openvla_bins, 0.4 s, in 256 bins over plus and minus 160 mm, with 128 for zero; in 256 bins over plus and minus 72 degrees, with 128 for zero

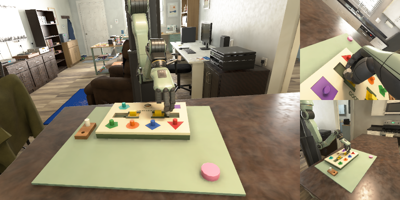R 75 28 759, 7 91 42, 9 41 -91, 11, tips 20 39 149, 30 69 150, 8 69 150, -13 52 67. Base. Camera 426, -7 -91 -41

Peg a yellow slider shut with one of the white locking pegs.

128 133 129 128 128 128 0 128 128 128 128 128 128 128 128 128 128 128 128 128 128 128
